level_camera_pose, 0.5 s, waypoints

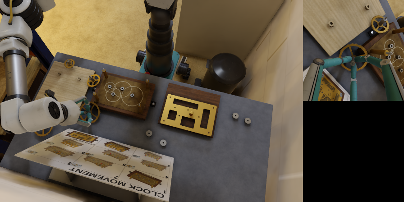R -250 844 300, 12 93 35, 98 -17 13, 8, tips 0 -12 199, 8 5 199, -9 5 199. Base. Camera 872, 0 93 38, 100 0 0
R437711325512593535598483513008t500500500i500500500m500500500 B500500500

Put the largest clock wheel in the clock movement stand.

R439688325512593535598482513000t500506498i493496497m508495497
